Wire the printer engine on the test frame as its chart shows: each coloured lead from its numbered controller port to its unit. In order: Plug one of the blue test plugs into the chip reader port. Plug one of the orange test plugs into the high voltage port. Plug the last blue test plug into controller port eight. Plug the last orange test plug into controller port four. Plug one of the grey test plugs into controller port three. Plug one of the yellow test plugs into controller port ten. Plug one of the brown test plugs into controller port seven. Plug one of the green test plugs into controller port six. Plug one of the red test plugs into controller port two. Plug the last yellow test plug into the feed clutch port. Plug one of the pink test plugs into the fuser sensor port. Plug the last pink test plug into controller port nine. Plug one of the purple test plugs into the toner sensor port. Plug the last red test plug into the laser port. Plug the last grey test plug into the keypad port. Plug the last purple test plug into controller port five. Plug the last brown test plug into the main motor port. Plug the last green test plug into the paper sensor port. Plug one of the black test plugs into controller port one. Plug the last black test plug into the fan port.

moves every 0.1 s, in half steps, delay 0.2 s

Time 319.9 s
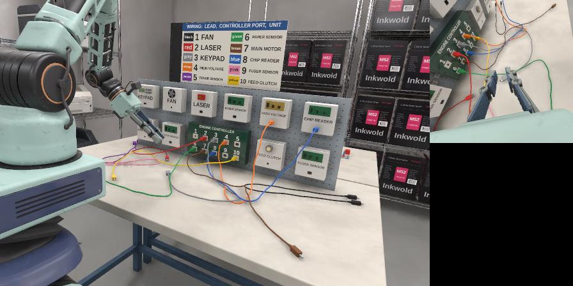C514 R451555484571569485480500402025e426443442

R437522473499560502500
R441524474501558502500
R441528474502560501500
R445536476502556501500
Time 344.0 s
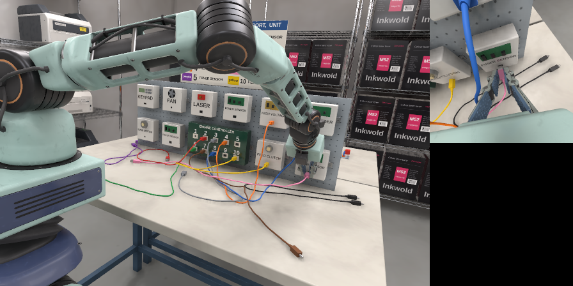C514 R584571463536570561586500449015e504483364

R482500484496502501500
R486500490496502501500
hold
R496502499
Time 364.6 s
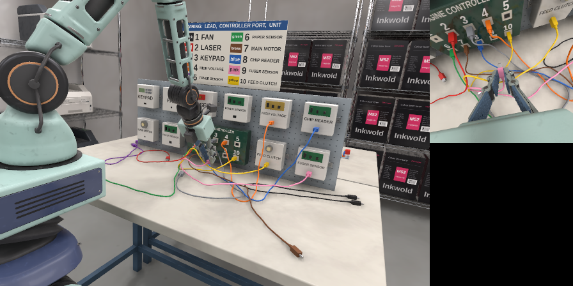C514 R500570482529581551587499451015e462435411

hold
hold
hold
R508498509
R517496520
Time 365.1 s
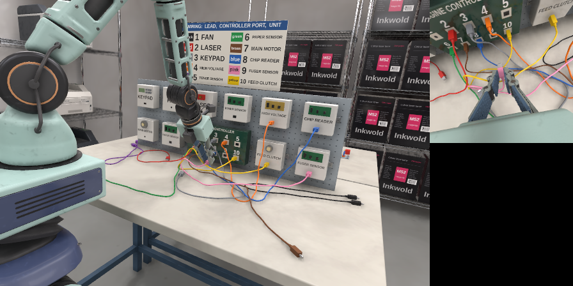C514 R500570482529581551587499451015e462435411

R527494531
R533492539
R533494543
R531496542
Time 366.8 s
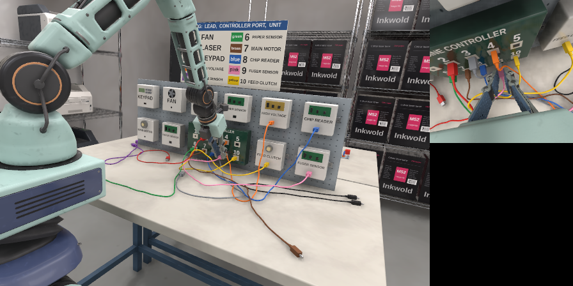C514 R512571502529581551587499451015e465443422

R505502510
R507500510
R507500510
R508502515
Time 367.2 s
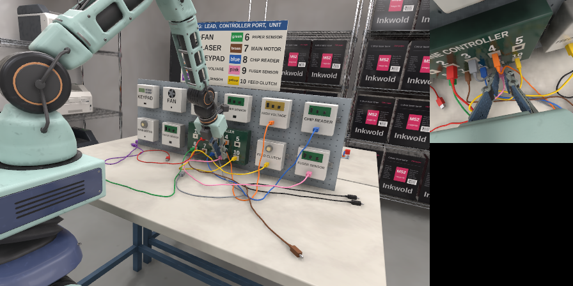C514 R513571504529581551587499451015e465444423

R510502517
R511502520
R514502523
R514502525
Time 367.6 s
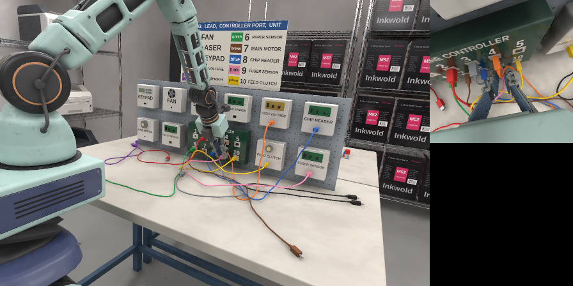C514 R513571505529582550587499451015e465445424

hold
hold
R510502517
R509502513
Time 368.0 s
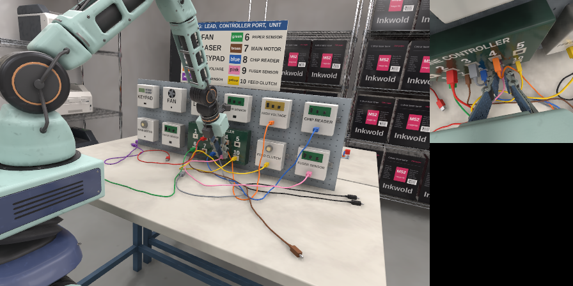C514 R513571505529582549587499451015e465445425

R505502510
R504502507
hold
hold
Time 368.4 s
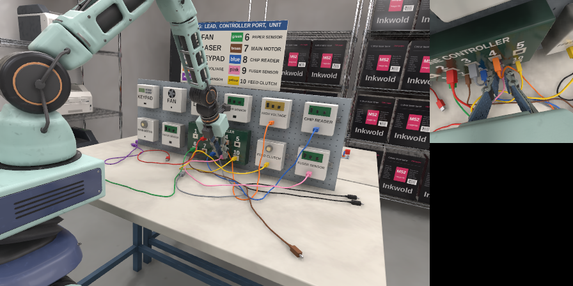C514 R513571505529582550587499451015e465445424

R507500512
R508500515500500500500
R511500520
R513500520
hold
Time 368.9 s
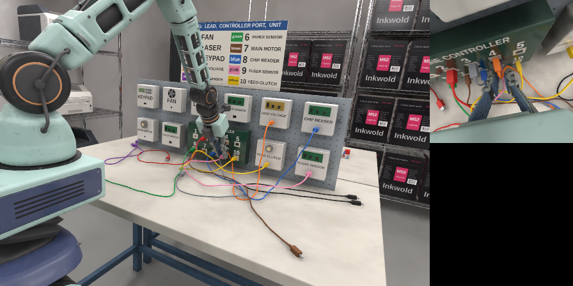C514 R513571505528582549587500451015e465445425

hold
R510502517
R507502512
R505500510
R504500507
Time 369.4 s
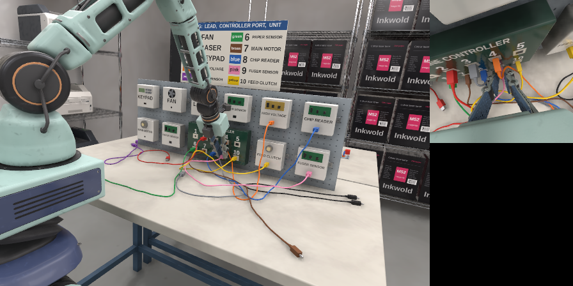C514 R513571505528582549587499451015e465445425

R505500506
hold
hold
R501500502502500499510
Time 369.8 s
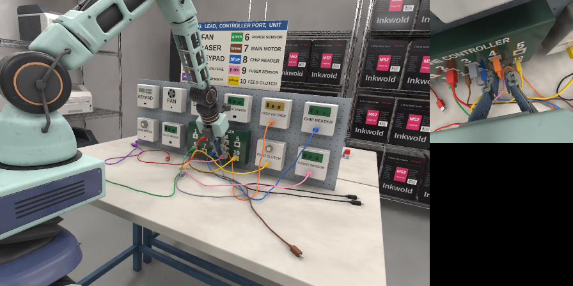C514 R513571505529582550587500451015e465445424

R500500500502500499506
hold
hold
hold
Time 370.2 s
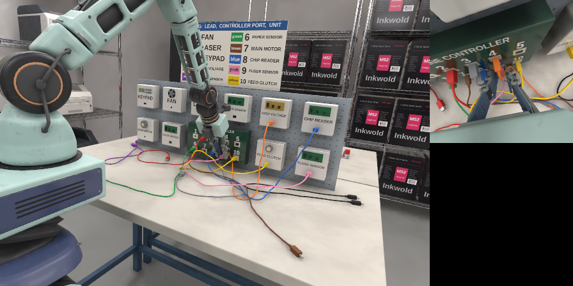C514 R514571505529581550587500451021e465445424

hold
hold
R500500500500500500479
hold
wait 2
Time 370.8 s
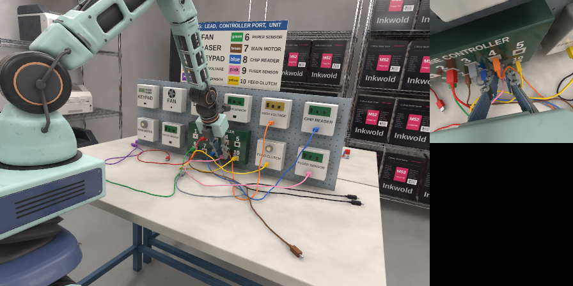C514 R513571505529581550587500451016e465445424

hold
hold
R501500502
R503500505
R505500510
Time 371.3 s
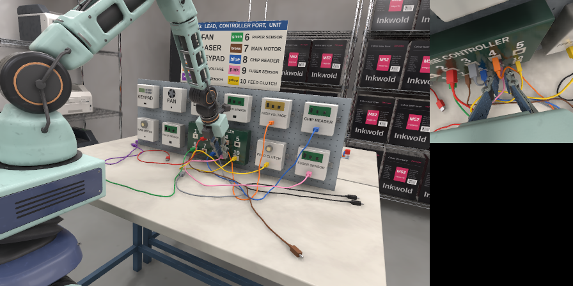C514 R513571505529581550587500451015e465445424

R508500515
R509500519
R511498520
R511500520
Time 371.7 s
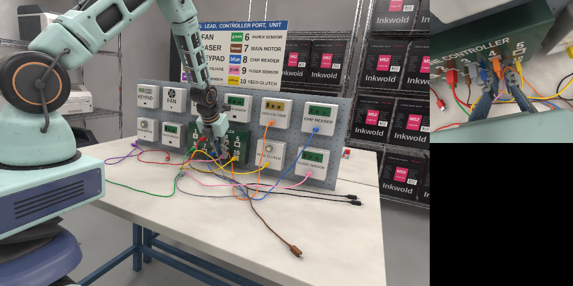C514 R514571506528582549587500450015e465445425

R508502515
hold
R508504515
R507504512
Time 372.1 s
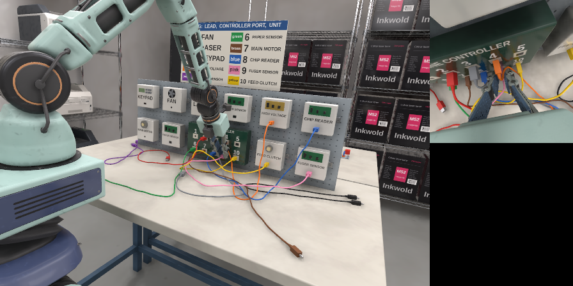C514 R514571506529582549587500450015e465446425

R504504509
R503502505
R499502502
R500500500
hold
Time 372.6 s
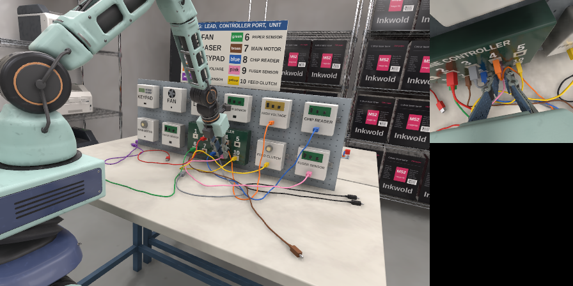C514 R514571506529581550587499450015e465445425

R500500500
hold
hold
R500500500500500500511
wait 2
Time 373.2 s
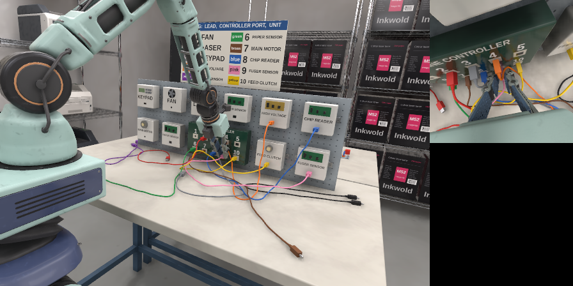C514 R514571506529581550587500450016e465445425

hold
R497496495
R490488483
R478476462
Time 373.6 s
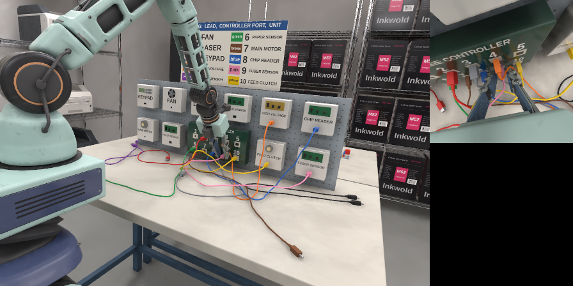C514 R514571506529581550587499450026e465445424

R463464439
R451454432500496500500
R439454438500492500500
R424468476498490501500
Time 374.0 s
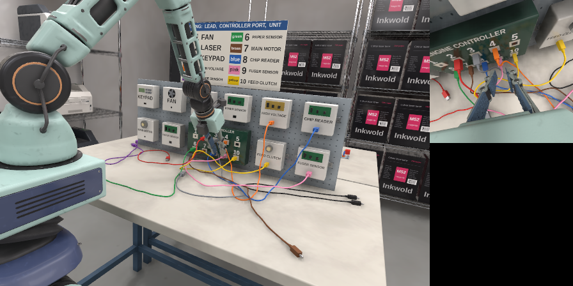C514 R506563494529581551587499451026e460435414

R411486528498488501500
R402500565499484502500
R404504574500484500500
R406502573500486500500
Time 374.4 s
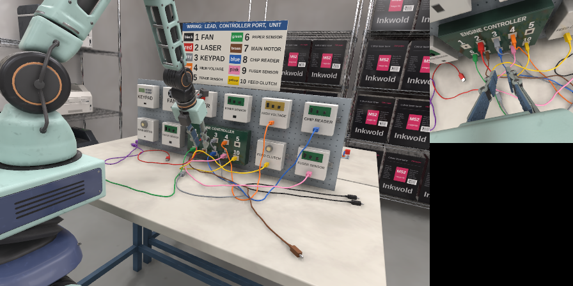C514 R487559498524581553592499460026e450430414

R405502575500486500500
R405502575500484500500
R404502574500484500500
R405502575502486501500
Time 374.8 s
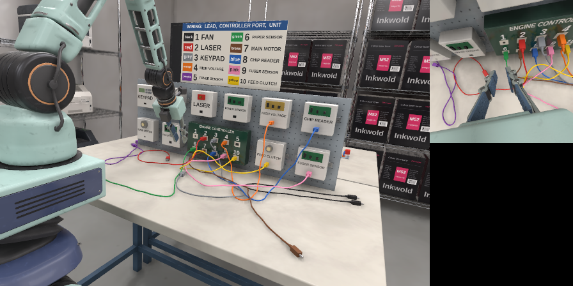C514 R466560514518581556596499471026e438432425

R404502574502484501500
R405504575500484500500
R408502573500486500500
R406506573502486501500
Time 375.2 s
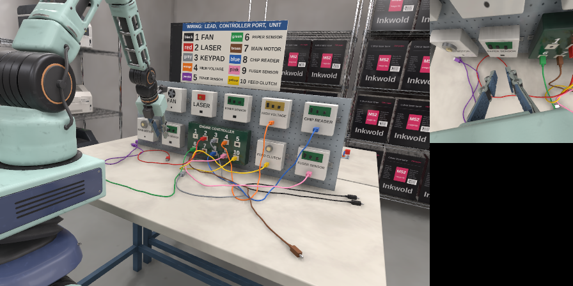C514 R445560530511581557598499482026e427436434

R408514571502484501500
R416530565502486501500
R432544553502490501500
R451548538500494500500
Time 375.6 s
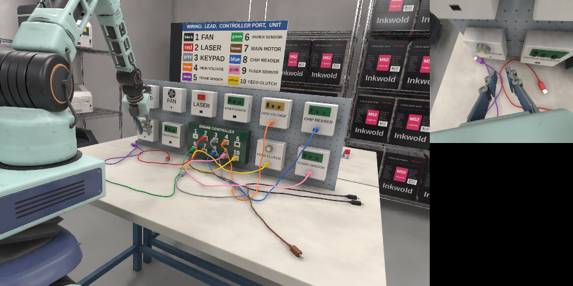C514 R425564546505581558600500493026e417444444

R470538525
R482526513
R492516506
hold
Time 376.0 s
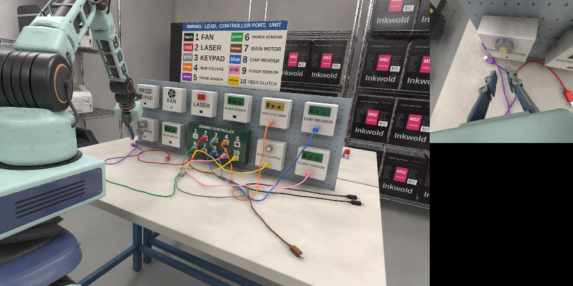C514 R417572552503581558600500495026e412452450

R500502500
hold
R500500500
hold
hold
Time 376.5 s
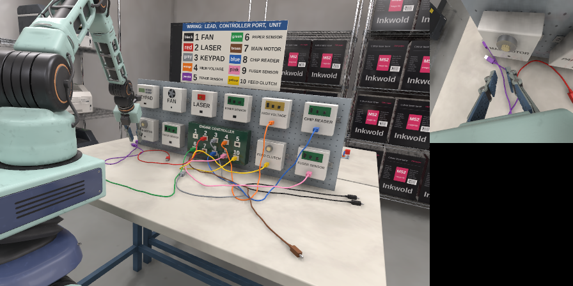C514 R417573553503581558600500495026e412453451

R502510509
R503522520
R502536528
R503540532502498501500
R504536528
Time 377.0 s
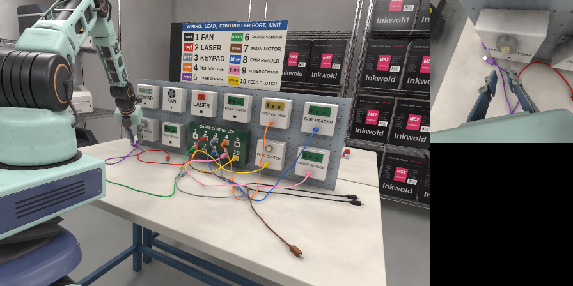C514 R417577556503581558600500495026e412458454

R504526522
R500514513
R500508506
hold
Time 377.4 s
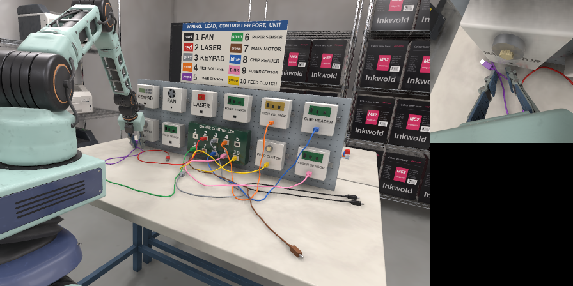C514 R418583561502581559600500496026e413464458

hold
hold
R500502500500500500490
R500500500500500500490
R500500500500500500490
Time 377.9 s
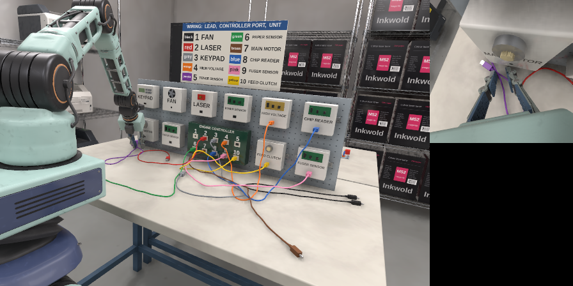C514 R418583562502581559600500496025e413465458

R500500500500500500484
hold
R499500498
R490496491
